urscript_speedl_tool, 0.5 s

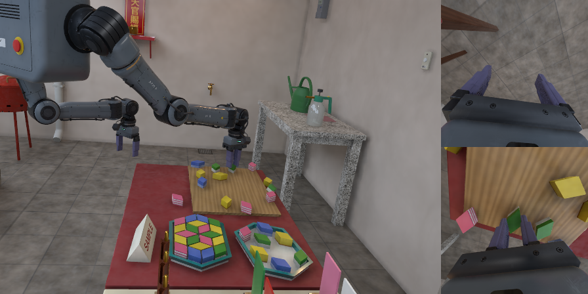R 108 534 1489, 1 100 0, -78 1 -62, 28. L -374 577 1644, 0 100 0, -83 0 56, 94. Base. Camera 1340, 3 30 95, 99 -11 0

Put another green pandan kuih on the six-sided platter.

speedl(in_tool([0.128, 0.055, -0.064, -0.01, 0.00, -0.18]), a=5) # right
rq_move(187) # right
speedl(in_tool([0.000, 0.000, 0.000, 0.00, 0.00, 0.00]), a=5) # left
rq_move(0) # left
set_base([0.000, 0.000, 0.000])
